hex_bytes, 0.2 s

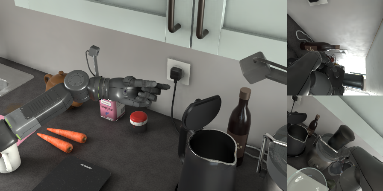R 234 346 346, 0 100 0, 53 0 85, 96, tips 15 -12 123, 21 106 124, 4 106 125, -13 107 122, -28 104 102. L 35 466 746, 75 -36 -56, -66 -52 -55, 24, tips 15 -20 124, 15 -74 126, 6 -43 74, -10 -40 66, -21 -39 60. Camera 784, -1 55 83, 100 1 0

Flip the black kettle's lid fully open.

done
